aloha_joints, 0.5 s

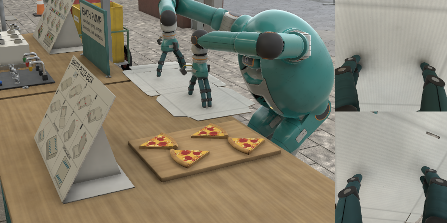R joints 129 82 -86 121 -72 86 50, 435 -208 38, -7 -1 -100, -96 -29 7, 126, tips 0 -75 146, 12 74 147, -12 74 147. L joints 126 66 -83 114 -80 84 -18, 475 125 16, 1 0 -100, -5 -100 0, 126, tips 0 75 146, 12 -75 146, -12 -75 146. Torso joints 304. Base. Camera 1320 1634 647, -40 -84 -37, -90 43 0
[2.198, 1.152, -1.450, 1.989, -1.394, 1.462, -0.312, 1.00, 0.000, 0.075, 0.146, 0.012, -0.075, 0.146, -0.012, -0.075, 0.146, 2.260, 1.423, -1.509, 2.120, -1.262, 1.503, 0.875, 1.00, 0.000, -0.075, 0.146, 0.012, 0.074, 0.147, -0.012, 0.074, 0.147, 0.304, 0.000, 0.000, 0.000]

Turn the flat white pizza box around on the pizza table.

[2.193, 1.151, -1.453, 1.988, -1.398, 1.457, -0.315, 1.00, 0.000, 0.075, 0.146, 0.012, -0.074, 0.147, -0.012, -0.072, 0.147, 2.270, 1.244, -1.506, 1.921, -1.302, 1.502, 0.537, 1.00, 0.000, -0.076, 0.146, 0.012, 0.073, 0.147, -0.012, 0.073, 0.147, 0.303, 0.000, 0.000, 0.000]
